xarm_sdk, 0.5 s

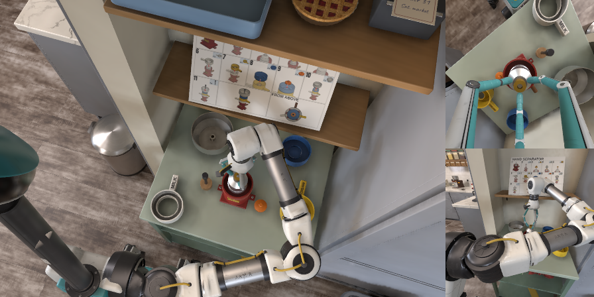R 491 -336 220, 0 0 -100, 93 36 0, 38, tips 0 -26 200, 22 13 200, -22 13 200. Base. Camera 84 -379 1474, 37 9 -93, 23 -97 0
arm.set_servo_cartesian([490.7, -336.0, 220.2, -179.9, -0.1, 110.8])
arm.set_gripper_position(186)
arm.move_thumb(0.0, -25.6, 199.5)
arm.move_index(22.0, 12.9, 199.7)
arm.move_middle(-21.9, 12.6, 199.7)
base.move(0.0, 0.0, 0.0)

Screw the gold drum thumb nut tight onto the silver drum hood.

arm.set_servo_cartesian([490.8, -336.3, 220.6, -180.0, 0.0, 108.2])
arm.set_gripper_position(53)
arm.move_thumb(0.0, -15.8, 199.5)
arm.move_index(14.2, 8.1, 199.7)
arm.move_middle(-13.9, 7.9, 199.6)
base.move(0.0, -0.1, 0.0)
